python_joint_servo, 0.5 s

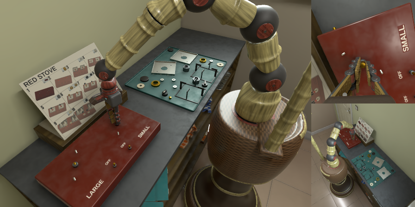R joints -17 25 29 81 0 45 138, 629 187 104, 0 -1 -100, -87 50 0, 13. Torso joints 257. Base. Camera 234 768 816, 24 -70 -67, -95 -31 -2
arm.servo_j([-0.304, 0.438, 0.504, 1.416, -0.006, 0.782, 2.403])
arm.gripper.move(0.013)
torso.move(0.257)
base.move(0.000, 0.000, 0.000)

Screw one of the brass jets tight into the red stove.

arm.servo_j([-0.300, 0.436, 0.504, 1.417, 0.000, 0.782, 2.569])
arm.gripper.move(0.000)
